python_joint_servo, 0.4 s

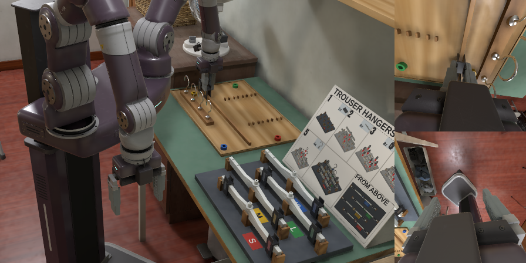R joints 20 4 27 124 0 25 11, 310 -277 212, 0 0 -100, -52 -85 0, 94. L joints 89 40 35 83 0 22 -128, 68 590 60, 0 0 -100, -63 -78 0, 18. Torso joints 768. Base. Camera 780 -980 931, -36 76 -53, 89 46 6
right.servo_j([0.345, 0.067, 0.479, 2.171, 0.004, 0.429, 0.201])
right.gripper.move(0.094)
left.servo_j([1.550, 0.695, 0.614, 1.442, 0.000, 0.385, -2.233])
left.gripper.move(0.018)
torso.move(0.768)
base.move(0.000, 0.000, 0.000)

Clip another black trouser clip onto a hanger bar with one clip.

right.servo_j([0.348, 0.068, 0.479, 2.169, 0.005, 0.429, 0.198])
left.servo_j([1.519, 0.544, 0.608, 1.550, -0.001, 0.433, -2.201])
left.gripper.move(0.000)
